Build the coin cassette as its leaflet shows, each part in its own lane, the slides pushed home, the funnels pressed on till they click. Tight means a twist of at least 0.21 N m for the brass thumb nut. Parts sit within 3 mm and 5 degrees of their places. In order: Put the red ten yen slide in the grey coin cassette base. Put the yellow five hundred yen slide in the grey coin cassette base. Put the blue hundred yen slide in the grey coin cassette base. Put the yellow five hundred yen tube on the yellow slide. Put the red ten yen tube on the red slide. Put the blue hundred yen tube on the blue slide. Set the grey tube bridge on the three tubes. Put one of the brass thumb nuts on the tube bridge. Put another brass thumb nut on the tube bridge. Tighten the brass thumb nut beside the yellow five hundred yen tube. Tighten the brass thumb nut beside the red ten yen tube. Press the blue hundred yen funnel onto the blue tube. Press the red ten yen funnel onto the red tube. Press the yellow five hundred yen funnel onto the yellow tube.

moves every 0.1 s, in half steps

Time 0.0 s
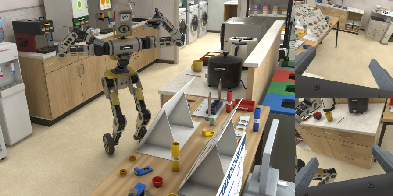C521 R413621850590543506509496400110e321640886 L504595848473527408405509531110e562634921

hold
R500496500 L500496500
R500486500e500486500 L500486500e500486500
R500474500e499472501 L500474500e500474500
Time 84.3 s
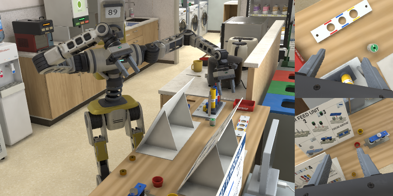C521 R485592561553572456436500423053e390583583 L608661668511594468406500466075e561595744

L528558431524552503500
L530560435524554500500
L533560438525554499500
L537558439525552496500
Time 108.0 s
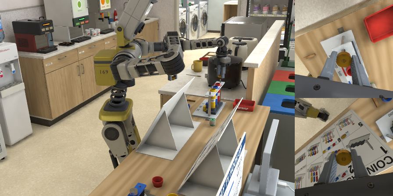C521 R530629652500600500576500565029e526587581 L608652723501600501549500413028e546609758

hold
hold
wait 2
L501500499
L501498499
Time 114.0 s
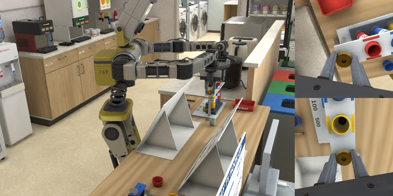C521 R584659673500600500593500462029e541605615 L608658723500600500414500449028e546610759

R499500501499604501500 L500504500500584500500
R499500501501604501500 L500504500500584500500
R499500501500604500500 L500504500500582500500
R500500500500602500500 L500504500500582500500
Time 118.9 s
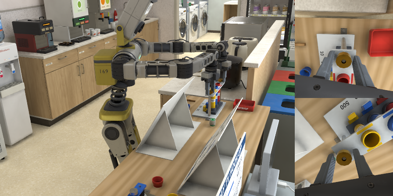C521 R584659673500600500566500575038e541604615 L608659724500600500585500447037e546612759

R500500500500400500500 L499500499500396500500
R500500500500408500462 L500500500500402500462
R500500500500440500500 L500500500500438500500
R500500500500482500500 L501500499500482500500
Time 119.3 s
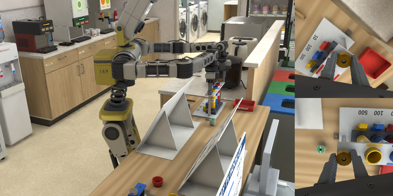C521 R584659673500600500517500598029e541604615 L608659724500600500600500500027e546613759

R500500500500536500500 L501500499500536500500
R500500500500578500500 L501500499500582500500
R500500500500596500500 L500500500500602500500
R500500500500600500500 L500500500500604500500
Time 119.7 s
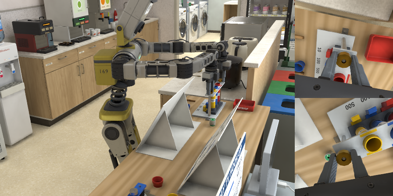C521 R584659673500600500567500574029e541604615 L608659724500600500584500445027e546612759

R500500500500600500500 L500500500500604500500
R500500500500600500500 L500500500500606500500
R500500500500600500500 L500500500501606501500
R500500500500600500500 L500500500500604500500
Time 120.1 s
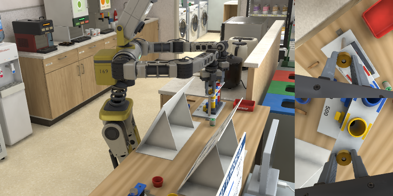C521 R584659673500600500600500508029e541604615 L608659724500600500520500402027e546611759

R499500499500600500500 L500500500500604500500
R499500499500600500500 L500500500501604501500
R499500499500600500500 L500500500500604500500
R499500499500600500500 L500500500500604500500
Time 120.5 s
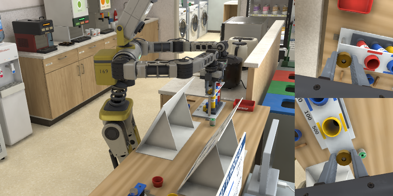C521 R584659673500600500579500438029e541604615 L608659724500600500446500416027e546610759

R499500499500600500500 L500500500500604500500
R499500499500600500500 L500500500500604500500
R499500499500600500500 L500500500500604500500
R499500499500602500500 L500500500500604500500
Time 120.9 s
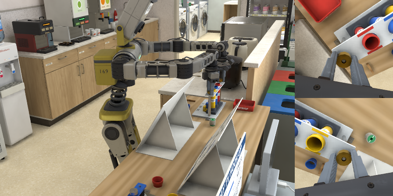C521 R584659673500600500515500401029e541604615 L608659723500600500402500478027e546609759

R499500499500602500500 L500500500501606499500
R499500499500600500500 L500500500500606500500
R499500499500600500500 L500500500500604500500
R500500500500600500500 L500500500500604500500
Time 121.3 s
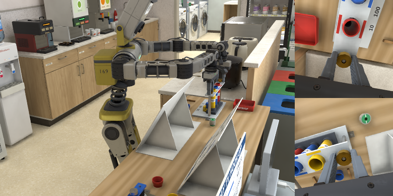C521 R584659673500600500443500418029e541604615 L608659723500600500416500554027e546609760

R500500500500600500500 L500500500500604500500
R500500500500600500500 L500500500500604500500
R500500500501600501500 L500500500500604500500
R500500500500600500500 L500500500500604500500
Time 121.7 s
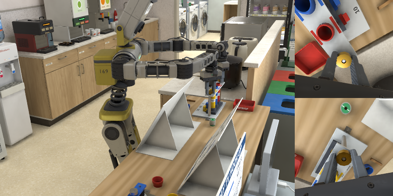C521 R584659673500600500402500478029e541605615 L608659724500600500478500597027e546608760

R500500500500600500500 L501500499500606500500
R500500500500594500500 L501500499500598500500
R500500500500558500500 L501500499500562500500
R500500500500520500500
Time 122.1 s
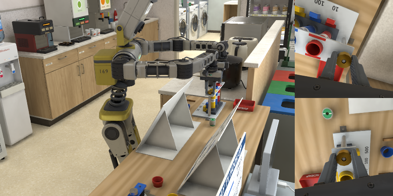C521 R584659673500600500405500530029e541605615 L608659724500600500533500595027e546608760

hold
hold
R500500500500502500510 L501500499500502500510
R500500500500498500509 L501500499500496500500
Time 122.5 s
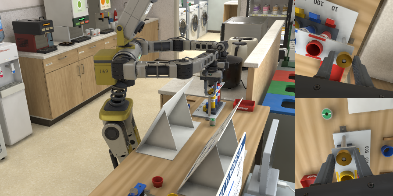C521 R584659673500600500405500532039e541605615 L608659723500600500535500594037e546608760

R500500500500462500500 L500500500500458500500
R500500500500422500500 L499500501500418500500
R500500500500404500500 L499502501500400500500
R500500500500400500500 L500500500500396500500
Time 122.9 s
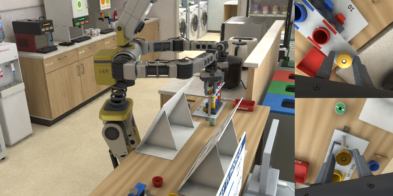C521 R584659673500600500403500476038e541605615 L608659723500600500476500597037e546608760

R500500500500400500500 L501500501500396500500
R500500500500400500500 L500500500500396500500
R500500500500400500500 L500500500500396500500
R500500500500400500500 L500500500500396500500
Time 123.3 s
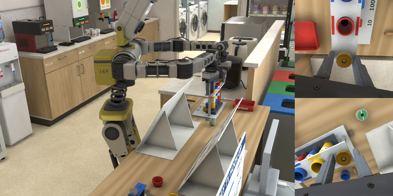C521 R584659673500600500445500416038e541605615 L609659724500600500415500552037e546609759

R500500500500400500500 L500500500500396500500
R500500500500400500500 L500500500500396500500
R500500500500400500500 L500500500500394500500
R500500500501400499500 L500502500500394500500
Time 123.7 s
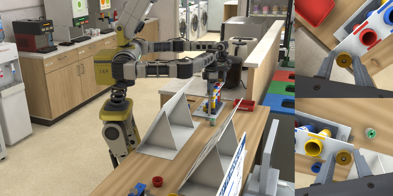C521 R584659673500600500508500400038e541604615 L608659724500600500401500486037e546609759

R500500500501400499500 L500502500500396500500
R500500500500400500500 L500500500501396499500
R500500500500400500500 L500498500501396499500
R500500500500400500500 L500500500500396500500
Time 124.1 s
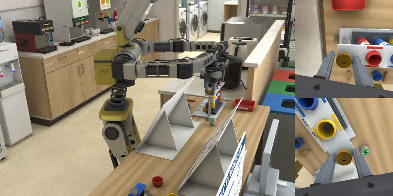C521 R584659673500600500580500439038e541604615 L608659724500600501447501415037e546610759

R500500500500400500500 L500500500499396499500
R500500500500400500500 L500500500500396500500
R500500500500400500500 L500500500500396500500
R500500500500400500500 L500500500500396500500
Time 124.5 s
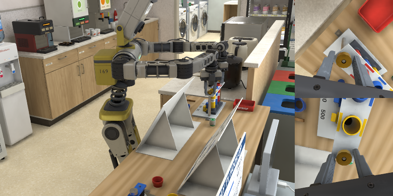C521 R584659673500600500600500510038e541604615 L609659723500600500522500403037e546611759

R500500500500400500500 L500500500500396500500
R500500500500400500500 L500500500500396500500
R500500500500400500500 L499500499500396500500
R500500500500400500500 L500500500500396500500
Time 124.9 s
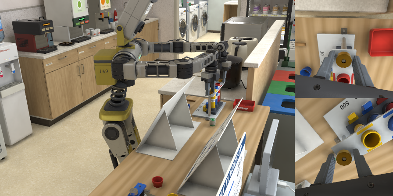C521 R584659673500600500566500575038e541604615 L608659723500600500585500447037e546611759

R500500500500400500500 L500500500500396500500
R500500500500406500463 L500500500500402500463
R500500500500440500500 L500500500500436500500
R500500500500482500500 L500500500500482500500
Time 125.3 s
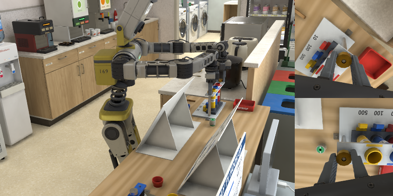C521 R584659673500600500517500598028e541604615 L608659724500600500600500501028e546612759

R500500500500536500500 L501500499500538500500
R500500500500578500500 L501500499500582500500
R500500500500596500500 L501500499500600500500
R500500500500600500500 L500500500500604500500
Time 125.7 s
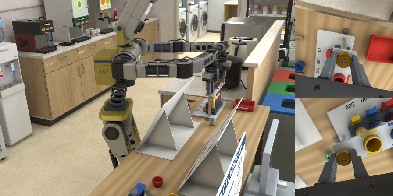C521 R584659673500600500567500574028e541604615 L608659724500600500584500445028e546612759

R500500500500600500500 L500500500500606500500
R500500500500600500500 L500500500500606500500
R500500500500600500500 L500500500500604500500
R500500500500600500500 L500500500500604500500
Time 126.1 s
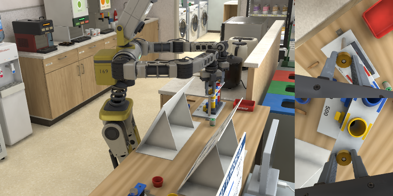C521 R584659673500600500600500508028e541604615 L608659724500600500520500402028e546611759

R500500500500600500500 L500500500500604500500
R499500499500600500500 L500500500500604500500
R499500499500602500500 L500500500500604500500
R499500499500602500500 L500500500500604500500
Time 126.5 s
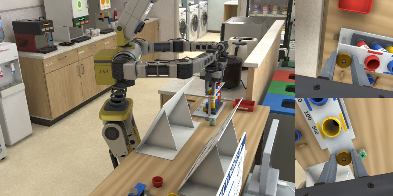C521 R584659673500600500578500438028e541604615 L608659724500600500446500416028e546610759

R499500499500600500500 L500500500500604500500
R499500499500600500500 L500500500500604500500
R499500499500600500500 L500500500500606500500
R499500499501600501500 L500500500500606500500
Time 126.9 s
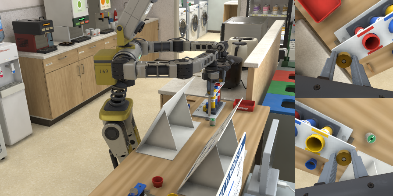C521 R584659673500600500515500401028e541605615 L608659723500600500402500479028e546609759

R499500499501600501500 L500500500500604500500
R499500499500600500500 L500500500500604500500
R500500500500600500500 L500500500500604500500
R500500500500600500500 L500500500500604500500
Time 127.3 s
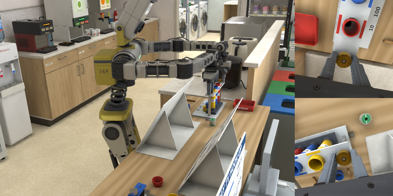C521 R584659673500600500444500417028e541605615 L608659723500600500416500554028e546609760

R500500500501600501500 L500500500500604500500
R500500500501600501500 L500500500500604500500
R500500500500600500500 L500500500500604500500
R500500500499600501500 L500500500500606500500
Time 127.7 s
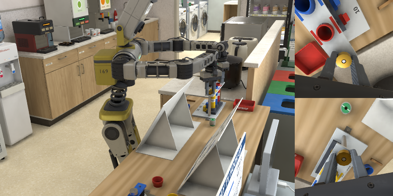C521 R584659673500600500402500478028e541605615 L608659724500600500478500598028e546608760

R500500500499600501500 L501500499500606500500
R500500500500594500500 L501500499500598500500
R500500500500558500500 L501500499501560499500
R500500500500522500500 L501500499501522499500
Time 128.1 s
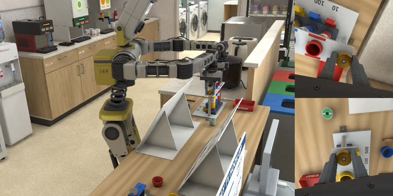C521 R584659673500600500405500531028e541605615 L608659724500600500533500594028e546608760

L501500499500504500500
hold
hold
R500500500500502500510 L501500499500502500510
R500500500500496500509 L501500499500496500509
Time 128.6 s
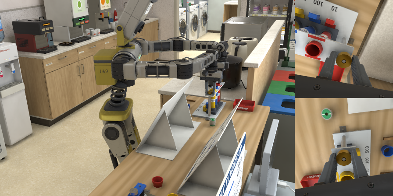C521 R584659673500600500405500532038e541605615 L608659723500600500535500594038e546608760

R500500500500460500500 L501500499500458500500
R500500500500422500500 L500500500500418500500
R500500500500404500500 L499500501500400500500
R500500500500400500500 L499500501500396500500
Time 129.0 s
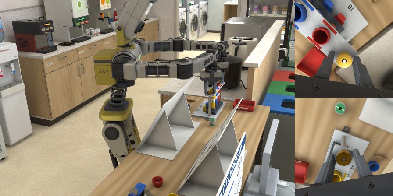C521 R584659673500600500403500476037e541605615 L608659723500600500476500597037e546608759

R500500500500400500500 L500500500500394500500
R500500500500400500500 L500500500500396500500
R500500500500400500500 L500500500500396500500
R500500500500400500500 L500500500500396500500
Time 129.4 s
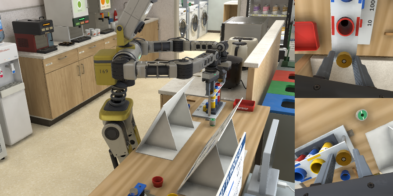C521 R584659673500600500445500416037e541605615 L608659723500600500415500552037e546608759

R500500500500400500500 L500500500500396500500
R500500500500400500500 L500502500500396500500
R500500500500400500500 L500502500500396500500
R500500500500400500500 L500500500500396500500
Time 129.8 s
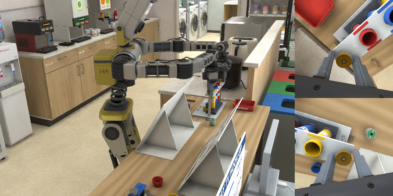C521 R584659673500600500517500401037e541605615 L608659723500600500403500477037e546609759

R500500500500400500500 L500500500501396499500
R500500500501400501500 L500500500501396499500
R500500500501400501500 L500500500500396500500
R500500500501400499500 L500500500499396499500
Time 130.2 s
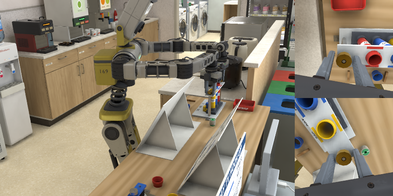C521 R584659673500600500580500440037e541605615 L608660724500600500447500415037e546610759

R500500500501400499500 L500500500500394500500
R500500500500400500500 L500498500500394500500
R500500500500400500500 L500500500500396500500
R500500500500400500500 L500500500500396500500
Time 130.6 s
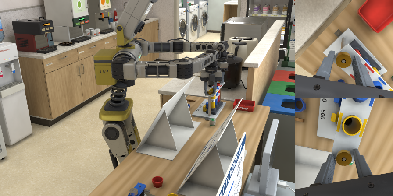C521 R584659673500600500599500510037e541605615 L608659724500600500523500403037e546610759

R500500500500400500500 L500500500500396500500
R500500500500400500500 L500500500500396500500
R500500500500400500500 L500502500500396500500
R500500500500400500500 L500500500500396500500
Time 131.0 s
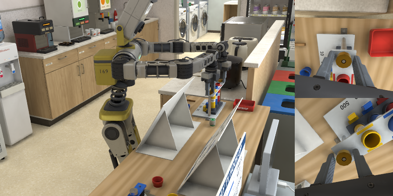C521 R584659673500600500566500575037e541605615 L608660724500600500585500447037e546611759

R500500500500400500500 L500500500500396500500e501512496
R500500500500408500463 L500500500500402500462
R500500500500440500500 L500500500500436500500
R500500500500482500500 L501500499501482499500
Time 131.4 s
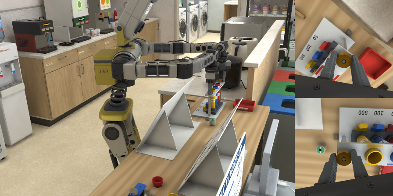C521 R584659673500600500517500598028e541604615 L608659724500600500600500501028e546613759

R500500500500536500500 L501500499500538500500
R500500500500578500500 L501500499500582500500
R500500500500596500500 L501500499500602500500
R500500500500600500500 L500500500500606500500
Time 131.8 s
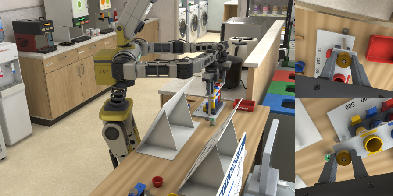C521 R584659673500600500567500574028e541605615 L608659724500600500584500445028e546612759

R500500500500600500500 L500500500500604500500
R500500500500600500500 L500500500500604500500
R500500500500600500500 L500500500500604500500
R500500500500600500500 L500500500500604500500
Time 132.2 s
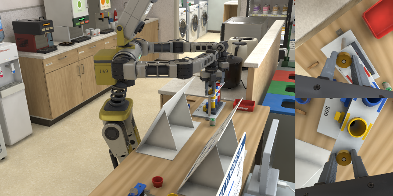C521 R584659673500600500600500508028e541605615 L608660724500600500521500402028e546611759

R500500500500600500500 L500500500500604500500
R499500499500600500500 L500500500500606500500
R499500499500600500500 L500500500500606500500
R499500499500600500500 L500500500500604500500
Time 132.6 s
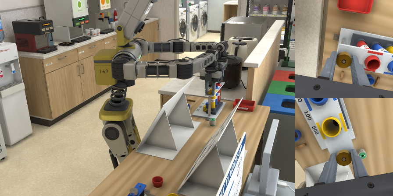C521 R584659673500600500584500446028e541605615 L608660724500600500454500411028e546611759

R499500499500600500500 L500500500500604500500
R499500499501600501500 L500500500500604500500
R499500499500600503500 L500500500500604500500
R500500500499602501500 L500500500500604500500
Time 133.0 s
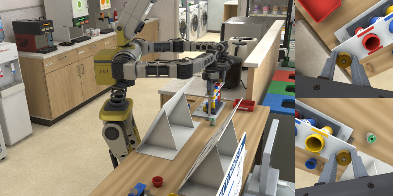C521 R584659673500600500515500401028e541605615 L608660723500600500402500479028e546610759

R500500500500602500500 L500500500500604500500
R500500500500600500500 L500500500500604500500
R500500500500600500500 L500500500500604500500
R500500500500600500500 L500500500500604500500
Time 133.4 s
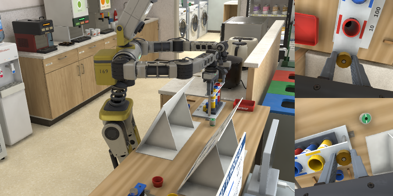C521 R584659673500600500443500418028e541605615 L608660723500600500416500554028e546609760

R500500500500600500500 L500500500501606499500
R500500500500600500500 L500500500501606499500
R500500500500600500500 L500500500500604500500
R500500500500600500500 L500500500501604501500
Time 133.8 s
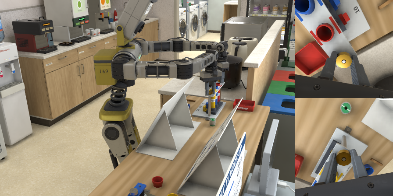C521 R584659673500600500402500478028e541605615 L608660724500600500478500598028e546609760

R500500500500600500500 L500500500501604501500
R500500500500594500500 L501500499501598501500
R500500500500558500500 L501500499500562500500
R500500500500520500500
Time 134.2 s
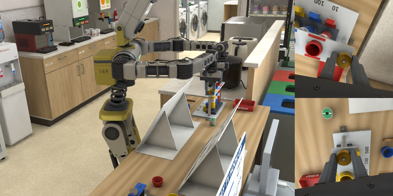C521 R584660673500600500405500531028e541605615 L608660724500600500534500594028e546608760

hold
hold
R500500500500502500510 L501500499500502500510
R500500500500498500500 L501500499500498500509
R500500500500462500500 L500500500500460500500
